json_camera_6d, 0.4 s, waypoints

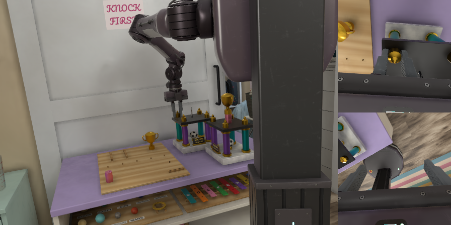R 504 -150 1087, 9 97 20, 99 -7 -14, 110. L 43 9 1348, 10 97 20, 96 -15 26, 23. Base. Camera 459, -9 -97 -21
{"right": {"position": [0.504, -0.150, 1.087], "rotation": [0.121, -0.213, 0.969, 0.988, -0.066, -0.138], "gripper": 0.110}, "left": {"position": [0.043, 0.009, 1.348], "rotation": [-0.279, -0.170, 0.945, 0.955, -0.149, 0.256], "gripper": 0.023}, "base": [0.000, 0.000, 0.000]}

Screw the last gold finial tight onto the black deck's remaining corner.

{"right": {"position": [0.504, -0.150, 1.087], "rotation": [0.121, -0.213, 0.969, 0.988, -0.066, -0.138], "gripper": 0.110}, "left": {"position": [0.043, 0.009, 1.348], "rotation": [0.567, -0.227, 0.792, 0.818, 0.038, -0.574], "gripper": 0.013}, "base": [0.000, 0.000, 0.000]}
